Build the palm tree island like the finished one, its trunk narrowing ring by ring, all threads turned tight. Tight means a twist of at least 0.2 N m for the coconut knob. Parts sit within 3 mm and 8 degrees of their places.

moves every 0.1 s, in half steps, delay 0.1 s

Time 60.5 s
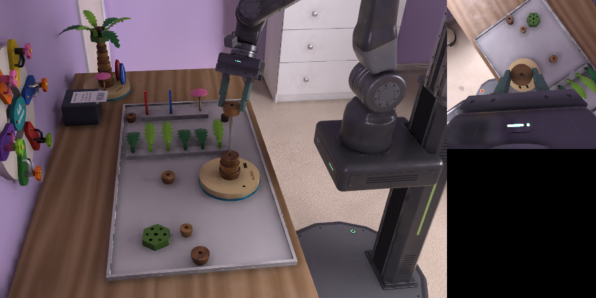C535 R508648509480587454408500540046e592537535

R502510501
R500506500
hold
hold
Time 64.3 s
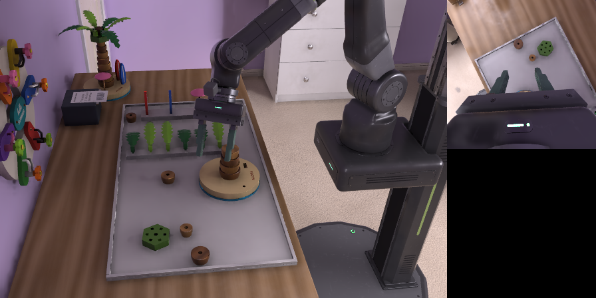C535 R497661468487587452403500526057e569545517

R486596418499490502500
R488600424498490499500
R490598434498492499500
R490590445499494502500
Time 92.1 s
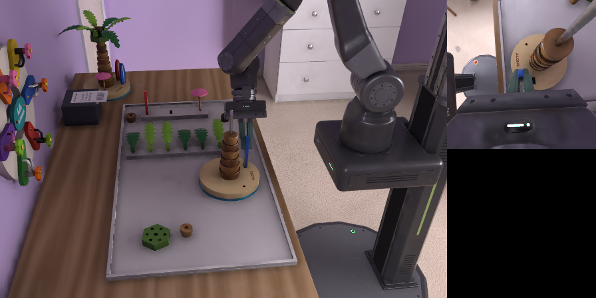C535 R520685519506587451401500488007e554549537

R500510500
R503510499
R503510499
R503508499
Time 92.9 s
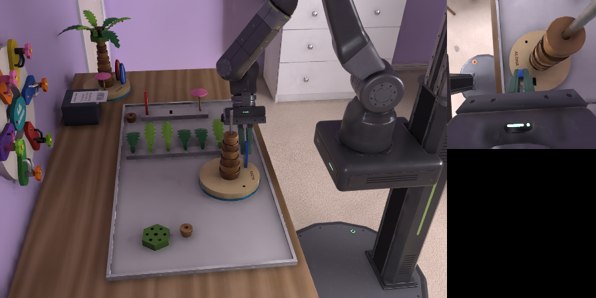C535 R520690519506587450401500488007e550552537

hold
R500500500500500500510
hold
hold
hold
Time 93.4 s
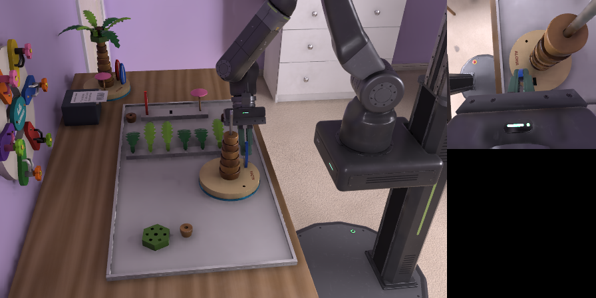C535 R520690519506587450401500488007e549552537

R503500499
hold
hold
hold
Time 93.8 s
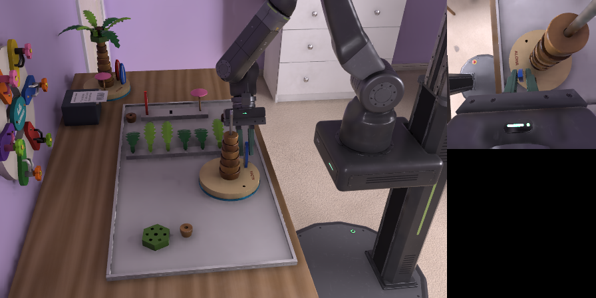C535 R520691519506587450401500488017e549552537

hold
R501478512
R498456526500500500503
R497444537
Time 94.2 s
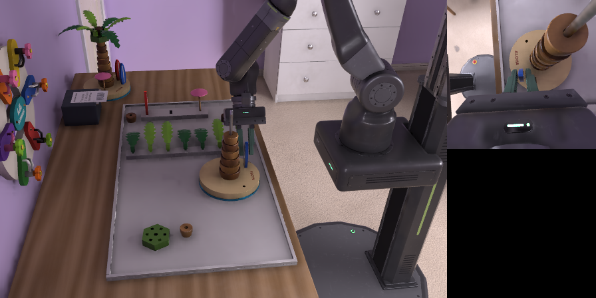C535 R520689520506587450401500488017e551552537

R493442544
R484442566502500501500
R472448589
R460458603503500499500
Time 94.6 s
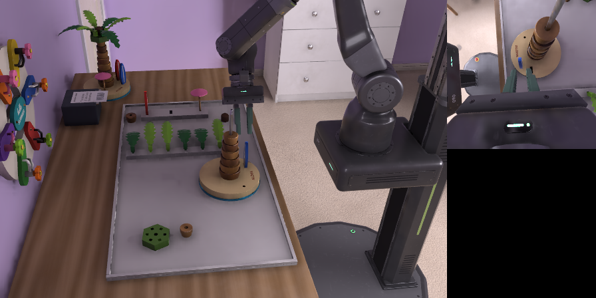C535 R518677530506587451401500488020e560546542

R451468607504500500500
R443478605506500501500
R436482602
R429488598504500500500
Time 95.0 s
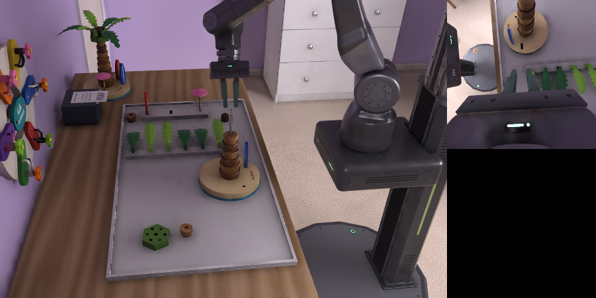C535 R508670553506588453401500488020e559548551

R423492595506500501500
R417496590506500501500
R413498585506500501500
R406502580
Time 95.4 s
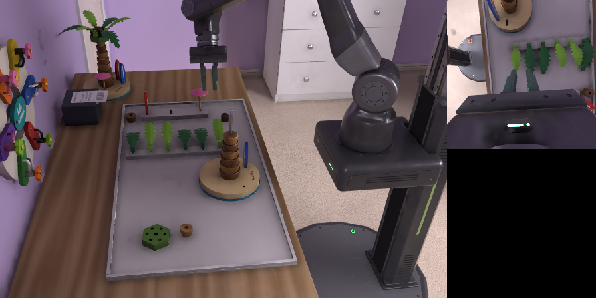C535 R491668573506590456401500488020e549556560

R401506573505502503500
R397512564505500503500
R394514555506500501500
R392522547
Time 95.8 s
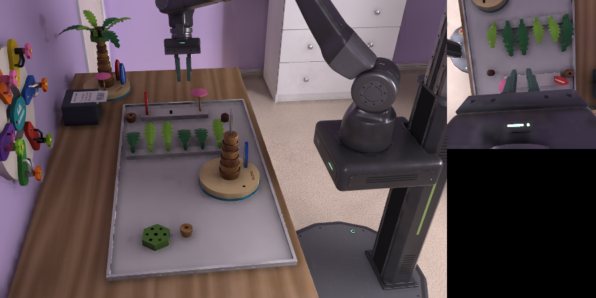C535 R470669590505591459401500488020e535570568

R390530537504500502500
R400540522504500502500
R416544506
R447540493503500504500
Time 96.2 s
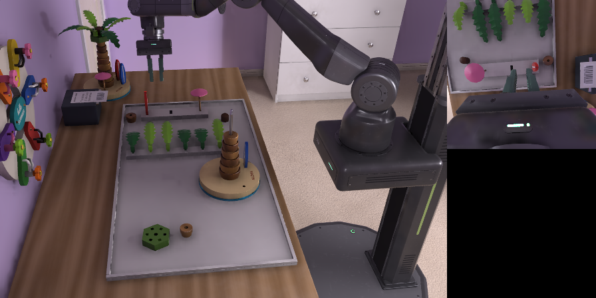C535 R447676599506592462401501488020e519592574

R476530490
R495514493
hold
hold
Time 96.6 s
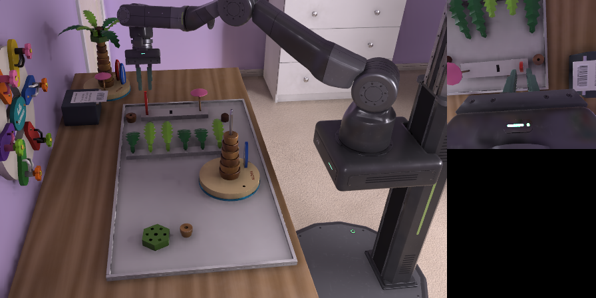C535 R440682598505593463401500488020e514602574

hold
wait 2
R504496497
hold
R502498496
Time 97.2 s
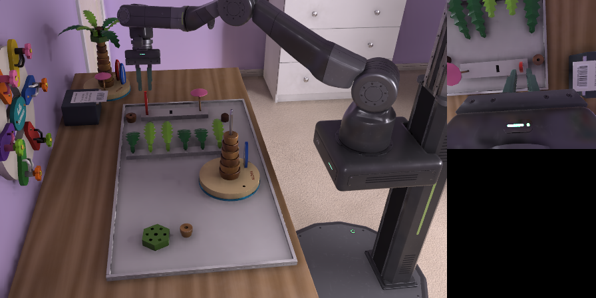C535 R440682598504593463401500488020e514601574

hold
hold
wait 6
R504510493
R504524488
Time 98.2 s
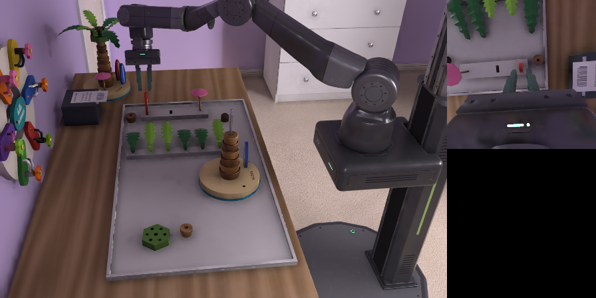C535 R440682598504593463401500488020e514601573

R504534484
R504534484
R505526487
R505516491
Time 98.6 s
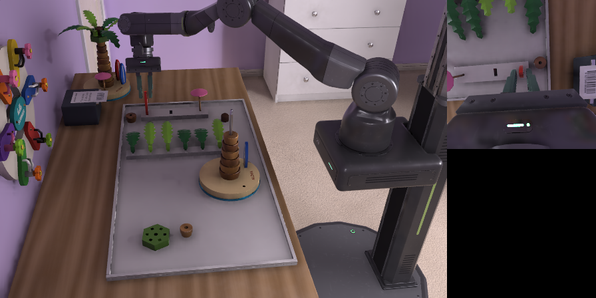C535 R440689595504593463401500488020e514602572

R503506495
hold
hold
R503498499500500500480
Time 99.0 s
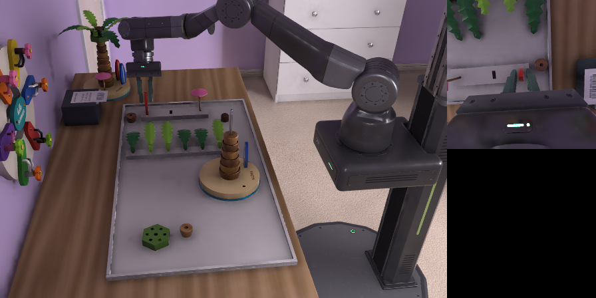C535 R440691594504593463401500488020e513603572

hold
hold
hold
hold
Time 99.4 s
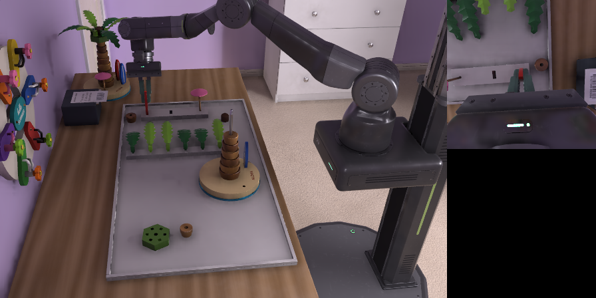C535 R441691594505593463401500488007e513603572

hold
R501476498
R504454497
R509444491
R519448481
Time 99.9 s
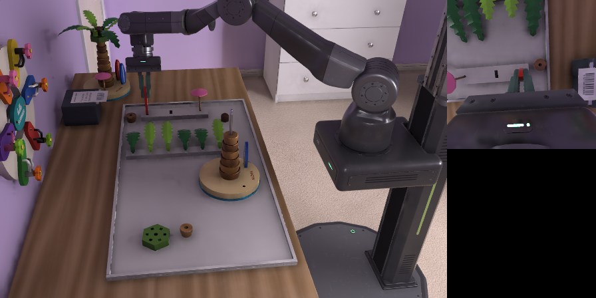C535 R441686594504593463401500488007e514600572

R538454461
R559460443
R576468427
R584472417
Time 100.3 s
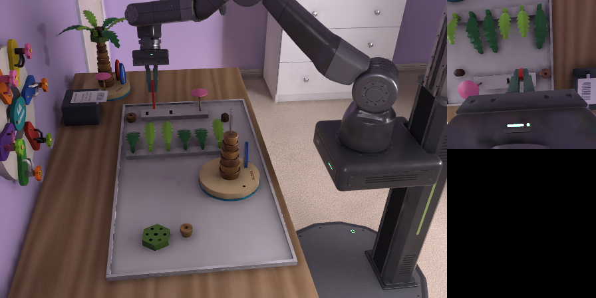C535 R450677585504593463401500488007e521586567

R588478413
R588482413
R590488414
R589490411
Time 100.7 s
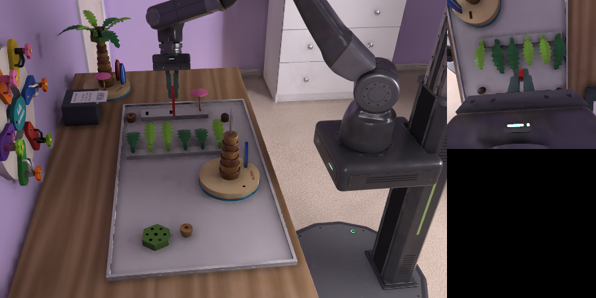C535 R468673566504593463401499488007e534567557

R589494411
R590496414
R590502414
R588506413
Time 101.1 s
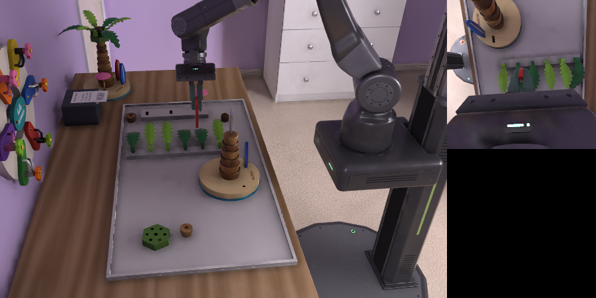C535 R487672548504593463401500488007e547555547

R588514413
R586520418498500499500
R576532427
R560542441
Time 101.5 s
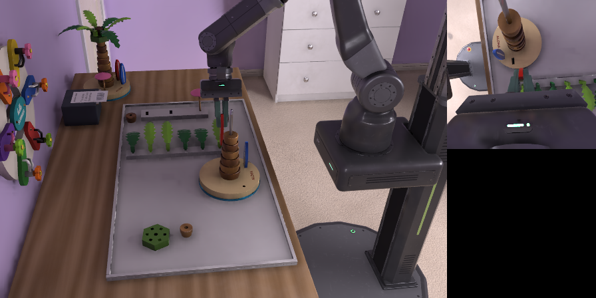C535 R505676530504593462401500488007e557548538

R537540463
R517532484
R506516497
hold
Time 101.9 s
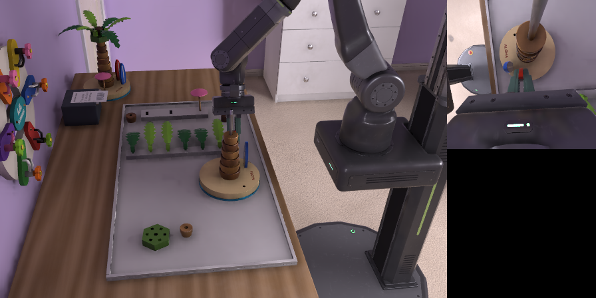C535 R512684523505592462401500488007e556549534

R502498501
hold
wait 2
R499500502
hold
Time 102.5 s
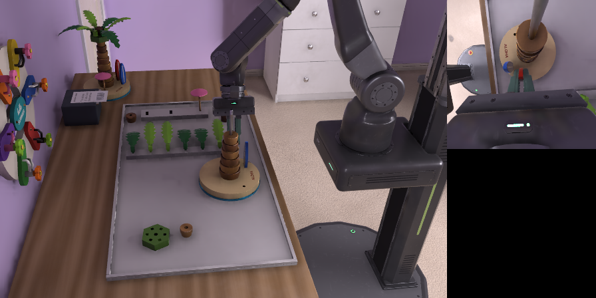C535 R512684523505592462401500488007e555549534

hold
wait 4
R502502501
R502506501
R502510501
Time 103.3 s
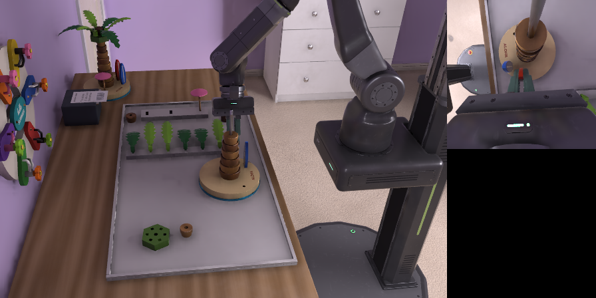C535 R511685523505592462401500488007e555549534

R503510499
R503510499
R502510501
R502510501
